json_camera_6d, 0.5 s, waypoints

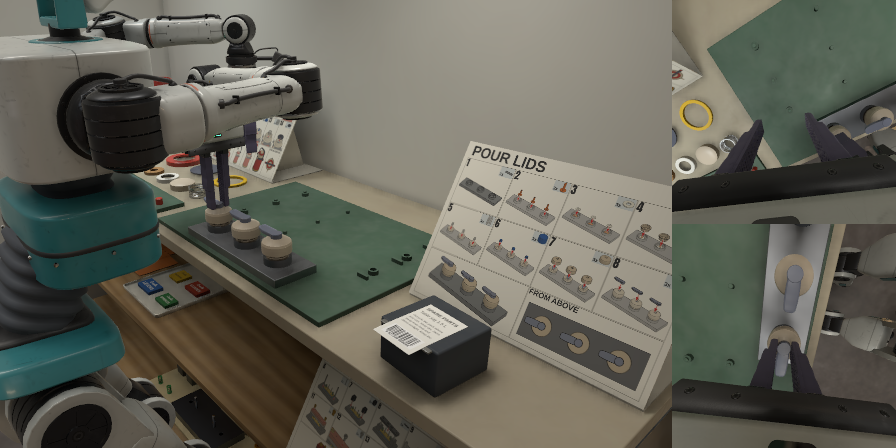R -258 -49 1243, 0 92 39, -76 25 -60, 21. L -211 -192 1356, 1 92 39, 36 36 -86, 70. Base. Camera 528, -1 -92 -39
{"right": {"position": [-0.258, -0.049, 1.243], "rotation": [0.649, 0.294, -0.701, -0.760, 0.254, -0.598], "gripper": 0.021}, "left": {"position": [-0.211, -0.192, 1.356], "rotation": [0.933, -0.149, 0.327, 0.359, 0.359, -0.861], "gripper": 0.070}, "base": [0.000, 0.000, 0.000]}

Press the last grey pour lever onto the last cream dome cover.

{"right": {"position": [-0.258, -0.055, 1.240], "rotation": [0.654, 0.296, -0.696, -0.756, 0.257, -0.602], "gripper": 0.033}, "left": {"position": [-0.211, -0.192, 1.356], "rotation": [0.934, -0.161, 0.320, 0.357, 0.358, -0.863], "gripper": 0.070}, "base": [0.000, 0.000, 0.000]}
